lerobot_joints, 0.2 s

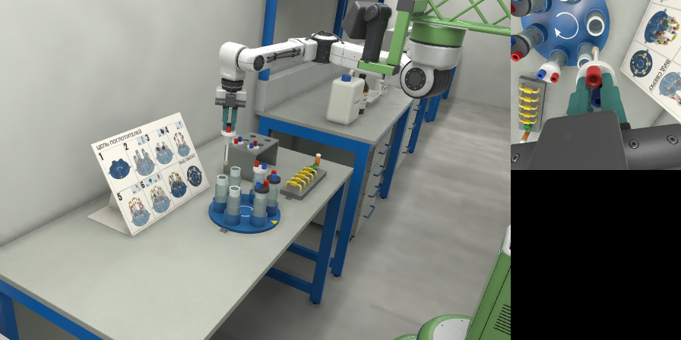R joints 17 92 -94 99 92 -86 -40, 842 240 1104, 0 0 -100, 84 54 0, 15. Torso joints 535. Base. Camera 80 1342 1583, 46 -78 -42, -83 -54 10
{"j1.pos": 16.8, "j2.pos": 92.4, "j3.pos": -93.5, "j4.pos": 99.0, "j5.pos": 91.8, "j6.pos": -86.0, "j7.pos": -40.3, "grip.pos": 16, "t1.pos": 535.4, "forward.pos": 0.0, "left.pos": 0.0, "turn_left.pos": 0.0}

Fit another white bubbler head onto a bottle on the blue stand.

{"j1.pos": 12.9, "j2.pos": 90.6, "j3.pos": -94.4, "j4.pos": 97.9, "j5.pos": 90.0, "j6.pos": -85.5, "j7.pos": -39.4, "grip.pos": 10, "t1.pos": 535.4, "forward.pos": 0.0, "left.pos": -0.1, "turn_left.pos": 0.0}
